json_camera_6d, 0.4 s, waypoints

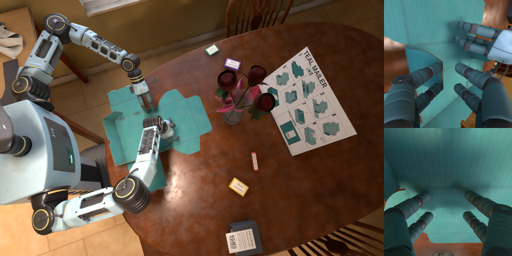R -100 21 1089, 25 16 95, -35 -91 24, 49, tips 18 -33 131, 19 33 131, -19 33 131, -19 -33 131. L -213 -102 1056, 25 82 51, 26 45 -86, 19, tips 19 18 131, 19 -17 131, -19 -18 131, -19 18 131. Base. Camera 1825, 1 -27 -96
{"right": {"position": [-0.100, 0.021, 1.089], "rotation": [-0.902, 0.393, 0.176, -0.348, -0.906, 0.241], "gripper": 0.049, "thumb": [0.018, -0.033, 0.131], "index": [0.019, 0.033, 0.131], "middle": [-0.019, 0.033, 0.131], "ring": [-0.019, -0.033, 0.131]}, "left": {"position": [-0.213, -0.102, 1.056], "rotation": [0.934, -0.343, 0.100, 0.257, 0.450, -0.855], "gripper": 0.019, "thumb": [0.019, 0.018, 0.131], "index": [0.019, -0.017, 0.131], "middle": [-0.019, -0.018, 0.131], "ring": [-0.019, 0.018, 0.131]}, "base": [0.000, 0.000, 0.000]}

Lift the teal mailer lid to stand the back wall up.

{"right": {"position": [-0.100, 0.024, 1.098], "rotation": [-0.901, 0.393, 0.182, -0.346, -0.906, 0.242], "gripper": 0.053, "thumb": [0.019, -0.035, 0.132], "index": [0.019, 0.035, 0.133], "middle": [-0.019, 0.033, 0.131], "ring": [-0.019, -0.033, 0.131]}, "left": {"position": [-0.181, -0.182, 1.071], "rotation": [0.937, -0.333, 0.108, 0.252, 0.427, -0.869], "gripper": 0.020, "thumb": [0.019, 0.018, 0.132], "index": [0.019, -0.019, 0.131], "middle": [-0.019, -0.018, 0.131], "ring": [-0.019, 0.018, 0.131]}, "base": [0.000, 0.000, 0.000]}
